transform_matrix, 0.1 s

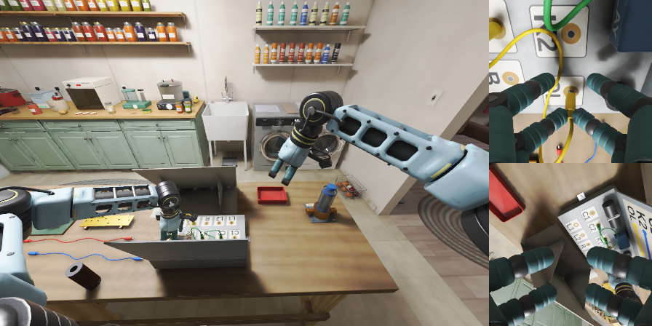R 522 44 355, 5 29 -96, -99 16 0, 24, tips 19 -20 109, 19 20 109, -19 20 109, -19 -20 109. L 391 400 74, -5 15 -99, -95 -32 0, 28, tips 19 22 131, 19 -22 131, -19 -9 128, -19 9 128. Base. Camera 138 29 673, 77 25 -59, 30 -95 0
right matrix: -0.157 -0.987 0.045 0.522 -0.944 0.163 0.286 0.044 -0.289 0.002 -0.957 0.355; gripper: 0.024; thumb: 0.019 -0.020 0.109; index: 0.019 0.020 0.109; middle: -0.019 0.020 0.109; ring: -0.019 -0.020 0.109
left matrix: 0.318 -0.947 -0.053 0.391 -0.935 -0.322 0.146 0.400 -0.156 0.003 -0.988 0.074; gripper: 0.028; thumb: 0.019 0.022 0.131; index: 0.019 -0.022 0.131; middle: -0.019 -0.009 0.128; ring: -0.019 0.009 0.128
base: 0.000 0.000 0.000

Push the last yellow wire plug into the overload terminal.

right middle: -0.019 0.019 0.109; ring: -0.019 -0.019 0.109
left matrix: 0.318 -0.947 -0.052 0.391 -0.935 -0.322 0.146 0.400 -0.155 0.002 -0.988 0.073; thumb: 0.019 0.022 0.132; index: 0.019 -0.022 0.132; middle: -0.019 -0.002 0.124; ring: -0.019 0.002 0.124
